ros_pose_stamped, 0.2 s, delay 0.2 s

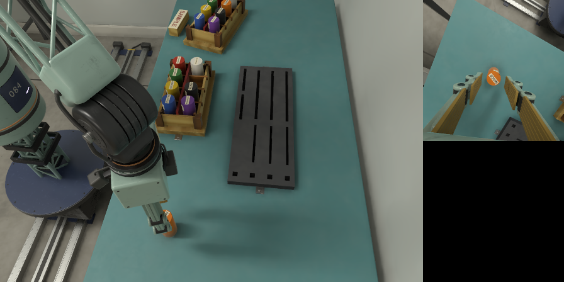R 778 -424 104, 0 0 -100, -35 94 0, 59. Camera 968 -684 775, -13 56 -82, 99 14 -5
pose: {position: {x: 0.7782, y: -0.4238, z: 0.1044}, orientation: {x: 0.178, y: -0.984, z: 0.000, w: 0.002}}
gripper: {position: 0.0588}

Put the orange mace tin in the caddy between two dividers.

pose: {position: {x: 0.7783, y: -0.4224, z: 0.0843}, orientation: {x: 0.178, y: -0.984, z: 0.002, w: 0.002}}
